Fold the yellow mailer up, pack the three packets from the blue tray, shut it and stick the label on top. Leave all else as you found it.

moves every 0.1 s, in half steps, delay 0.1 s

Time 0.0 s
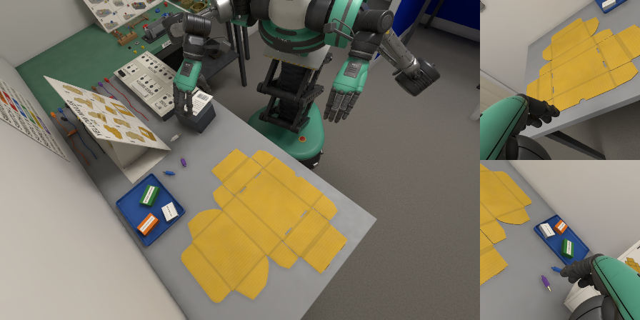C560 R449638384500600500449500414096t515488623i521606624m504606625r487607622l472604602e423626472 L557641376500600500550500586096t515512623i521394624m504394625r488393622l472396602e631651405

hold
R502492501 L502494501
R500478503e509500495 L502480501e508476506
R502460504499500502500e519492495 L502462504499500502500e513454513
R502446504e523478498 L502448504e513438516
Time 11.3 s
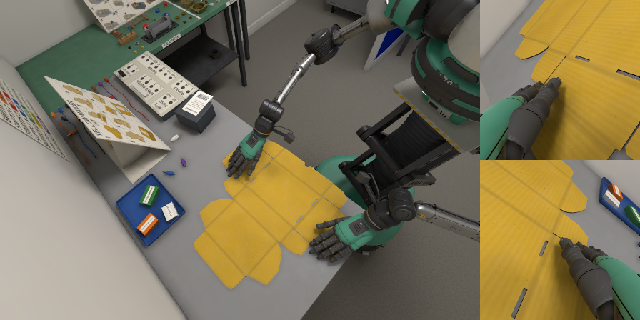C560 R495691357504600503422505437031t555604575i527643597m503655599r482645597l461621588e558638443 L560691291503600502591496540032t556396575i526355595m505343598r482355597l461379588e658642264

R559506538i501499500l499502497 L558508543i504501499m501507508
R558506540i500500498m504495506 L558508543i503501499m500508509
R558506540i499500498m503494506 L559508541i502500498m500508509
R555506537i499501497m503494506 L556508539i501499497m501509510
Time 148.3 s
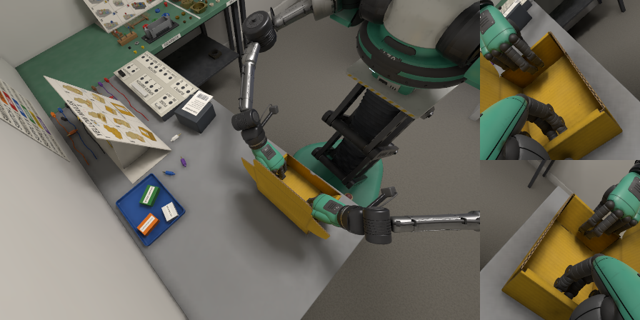C560 R507679339496600500569502427024t515527624i524566625m506567625r490539567l479539559e502616435 L543680302503600496568495427029t515474624i523429626m507430625r491460564l479460558e638626287

Lt500502500r499500503
Rr499504507 L500506497i500500499m499500500r500500504l500501501
Rr500504507 Lt500495500i500502499r500500503
Rr500504507 Lm500501500r500500502
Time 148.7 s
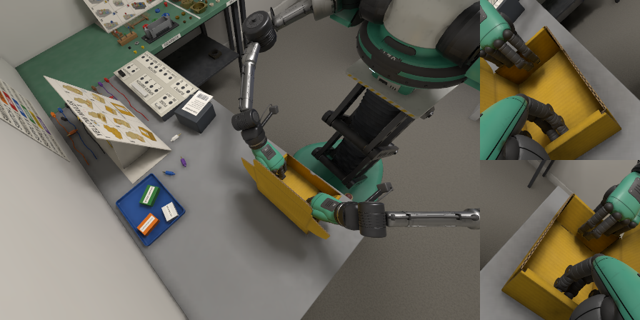C560 R507679339496600500569502427024t515527624i524566625m506567625r490539567l479539559e502616435 L543680302505600493568491428033t515477624i523428626m506428626r490460565l478461559e637626287

Rr500503507 Li500501500
Rr500503506 Lt500495500
Lt500496500
Lt500496500
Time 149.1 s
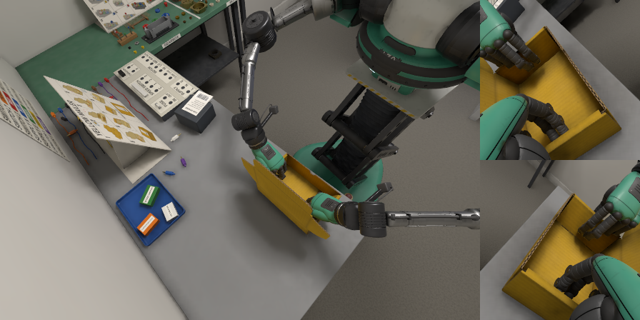C560 R507679339496600500569502427024t515527624i524566625m506567625r490540566l479539559e502616435 L543680302505600493568491428027t515470625i524428626m507428626r490460565l478461560e637626287

Lt500496500
Rr499502507 Lt500496500
Lt500496500
Rr499501507 Lt500496500
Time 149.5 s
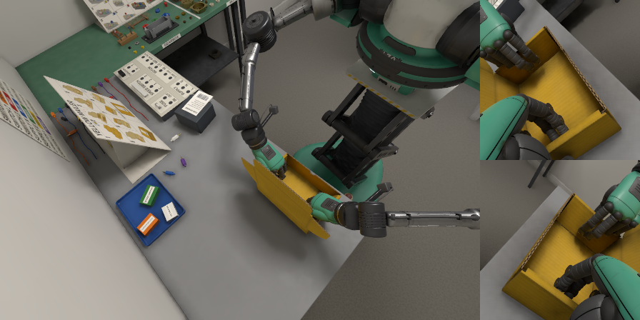C560 R507679339496600500569502427024t515527624i524566625m506567625r490541566l479539559e502616435 L543680302505600493568491427023t515466625i524428626m507428626r490460565l478461560e637626287

Lt501491497i500506499m500506498r500499501l501500499
Lt503476490i499513497m499513495r500499498l501499498
Lt505464481i498520494m499520492r500500497l501500497
Lt505464480i498520494m499520492r500500497l501500497
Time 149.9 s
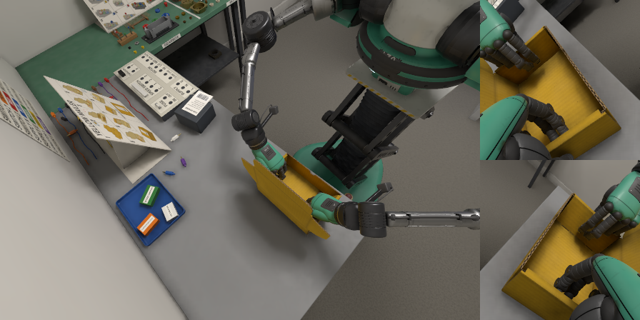C560 R507679339496600500569502427024t515527624i524566625m506567625r490540566l479539559e502616435 L543680302506600493568491427018t515463624i524431625m506430625r490459563l479461558e637626287

Lt505464479r500500497l501500497
Lt505464480r500499497
L498506499504500501500r500499497l500500498
Rr500501506 L498504499511500506500i497515495m499515494l500500498
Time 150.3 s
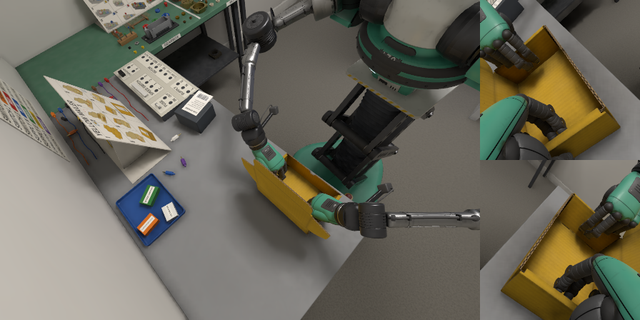C560 R508679339496600500569503427024t515527624i524566625m506567625r490540566l479539559e502616435 L543680301505600493568491427012t515462623i524435624m506435624r490458559l479460555e637626287

L500502497514500511500r500499498l500500498
Rr500500506 L500502497518500515500
L500502497517498514500t505465480i499512496m499512495r500500498l500499498
L498502496512498510500
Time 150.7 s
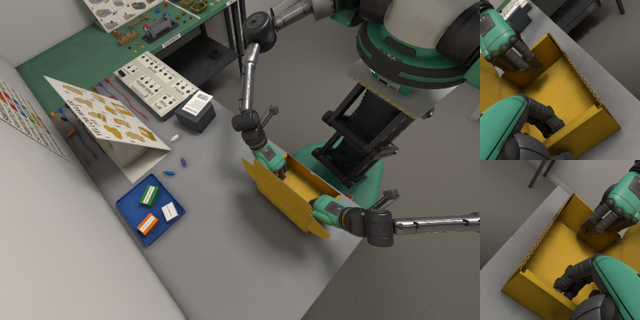C560 R508679339496600500569503427024t515527624i524566625m506567625r490540566l479539559e502616435 L544680301497600502568503426010t515462623i523437624m506437624r490456557l479460552e641627287

L497502497507498504500
hold
Ll500499499
L496504499503498500500t503476489i499508498m500508497r500501499l500499500
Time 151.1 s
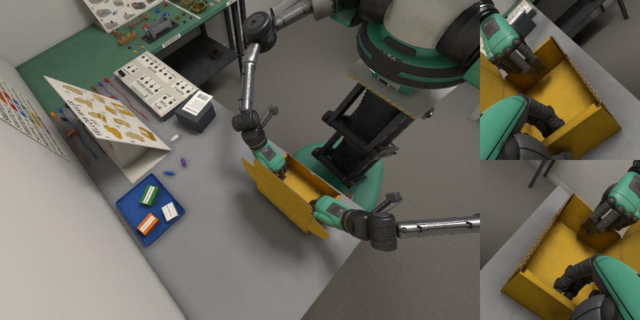C560 R508679339496600500569503427024t515527624i524566625m506567625r490540566l479539559e502616435 L544680301496600503568505426010t515461623i523436624m506437624r490456557l478459551e642627288

L494504501497498495500t500494498i500502499m500502499r500500501l500500501
L493504502492498488500t500501500i500499500m500499500l500501501
L495506503490498487500t500502500i500499500m500499500r500500501
L495506503490498487500
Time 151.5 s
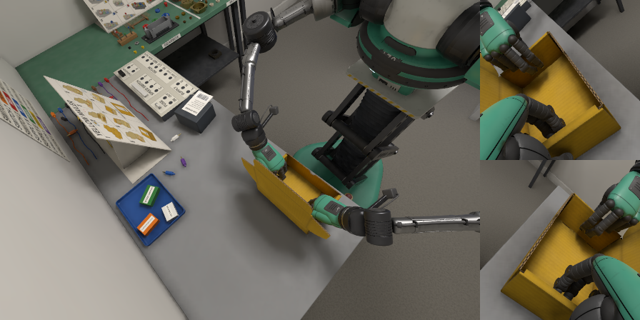C560 R508679339496600500569503427024t515527624i524566625m506567625r490540566l479539559e502616435 L543680301503600496568496427014t515464624i523435624m506435624r490456557l478460552e639626287

L496506502494498492500
hold
L498502499t500498500
Rr499500505 Lt500502501i500501501m500498501r500504509l501501508
Li500502501
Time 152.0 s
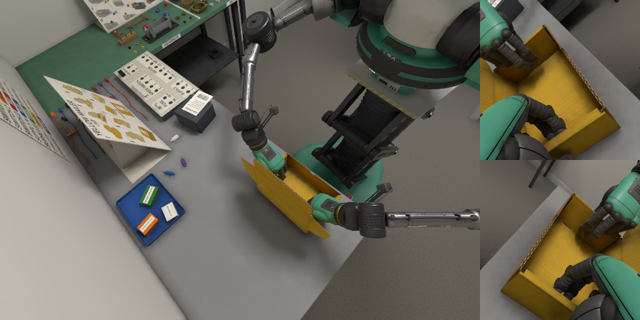C560 R508679339496600500569503427024t515527624i524566625m506567625r490540566l479539559e502616435 L543680302506600493568491428015t515465624i523434625m506435624r490456557l478460552e637626287

Li500503501
Li500505500
Lt500496499i500502499m500501500
Lt502481493i499509497m500509497r500500501l501500498
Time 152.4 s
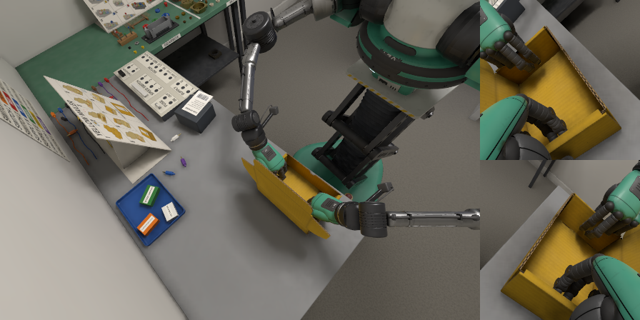C560 R508679339496600500569503427024t515527624i524566625m506567625r489539565l478539559e502616435 L543679302505600493569491428017t515466625i524436626m506433625r490460563l478461560e637626287

Lt504468485i498516494m500515494r500499499
Rr501501506 Lt505463480i497520492m499517492r500499498l501500497
Lm499514493r500499498
Lr500499498l501499497
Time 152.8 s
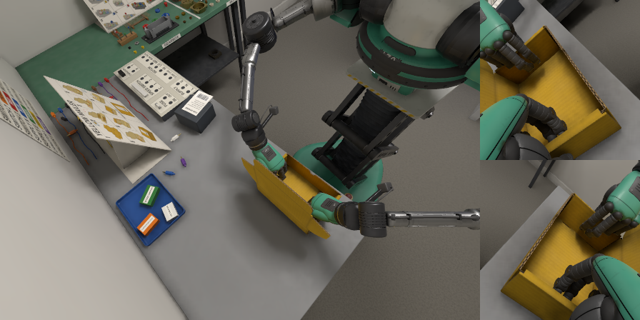C560 R508679339496600500569503427024t515527624i524566625m506567625r490540565l478539559e502616435 L543680302506600492568491427007t515462623i523440624m506440623r490458560l479461557e637626287

L498506499504500501500t505464480m500511495r500499498
L498504499511500506500l500499498
L500504497518500512500i498513495m500507497r500500498l500500498
L500504497520498517500l500500498
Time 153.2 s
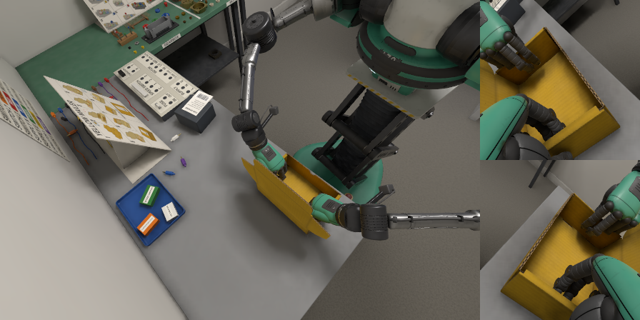C560 R508679339496600501569503428024t515527624i524566625m506567625r491540565l479539559e502616435 L544680301502600497568497427004t515461623i523443624m506442622r490455558l479460554e639626287

L500504497517498514500l500499498
Li498513494m499508496l500499498
L497504500507498504500
Rr499501505 Ll500499498
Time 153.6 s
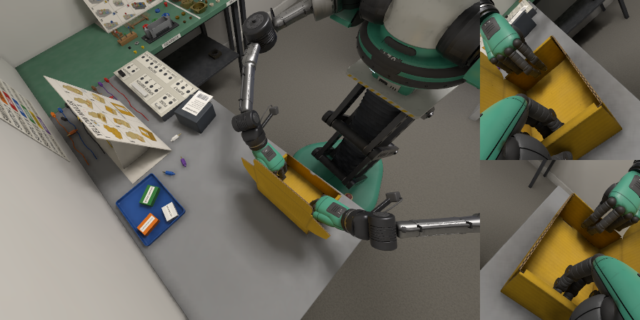C560 R508679339496600501569503428024t515527624i524566625m506567625r491540566l479539559e502616435 L544679301496600503568505427004t515461623i523443624m505442623r490455558l478459552e642627288

Ll500499499
L497504500504498498500t503476489i498509496m500505497
L496506502498498493500t500494498i500502499m500501499r500501500l500501501
Rr500501506 L495506503492498488500t500501500i500499500m500499500r500500501l500501501
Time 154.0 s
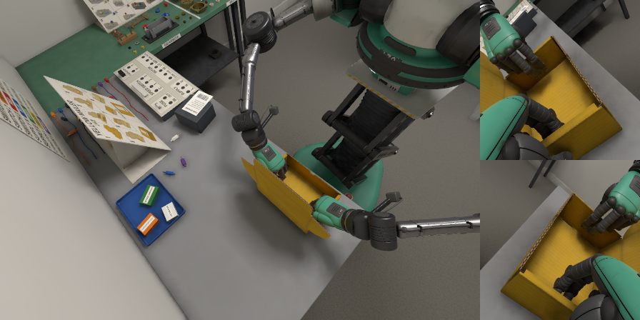C560 R508679339496600501569503428024t515527624i524566625m506567625r490540565l478539559e502616435 L544679301498600501568503427005t515461623i523442624m505442623r490455558l478458551e641627287

L495506503489498485500t500502500i500499500m500499500r500500501
L495506503490500487500i500499500m500499500
L496506502494500492500
L497504500
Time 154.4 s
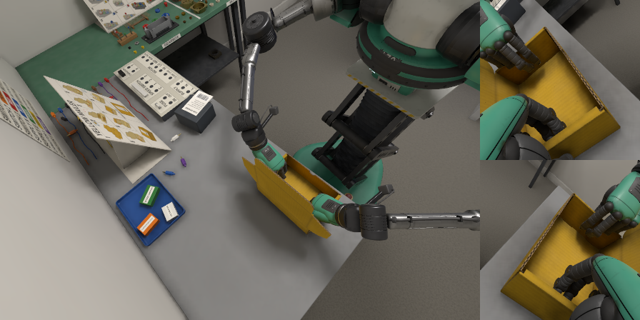C560 R508679339496600500569503428024t515527624i524566625m506567625r490540565l478539559e502616435 L543680302506600493568491427009t515465623i524440624m505440623r490455558l478459552e637626287

Lm500501500
Lt500503501i500501501m501499502r500505508l501502508
Li500502501m501500502
Li500503501m501501502
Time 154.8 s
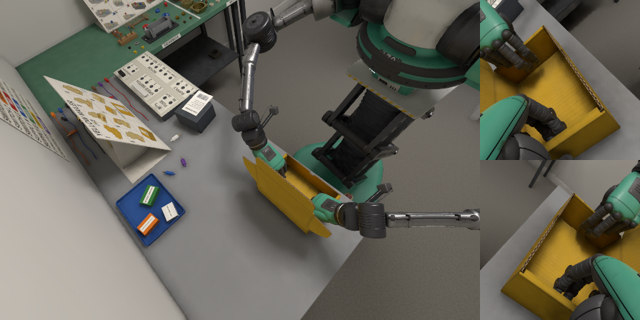C560 R508679339496600500569503427024t515527624i524566625m506567625r490540566l478539559e502616435 L543680302506600493568491427011t515466624i524441625m506439624r490459561l478461557e637626287

Li500505500m500503501
Li500504500m500504500
Li500500499m500505500
Lm500505500
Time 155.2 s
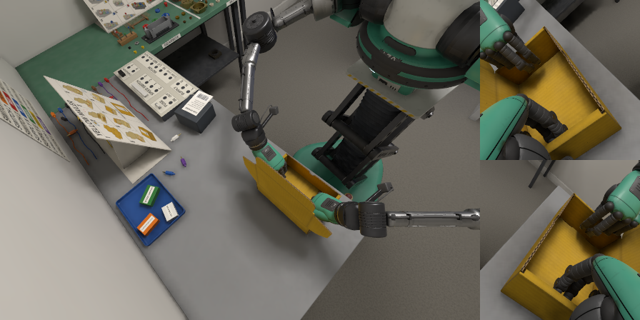C560 R508679339496600500569503427024t515527624i524566625m506567625r490540565l478539559e502616435 L543679302505600493568491427009t515467624i524443626m506443626r490460563l478461559e637626287

Lt501491498i499507498m500504498l501500500
Lt503476491i497514495m499510493r500499500l501499498
Lt505464482i496520491m499517489r500499498
Lt505464481i495520491m499517490r500499497l501500497
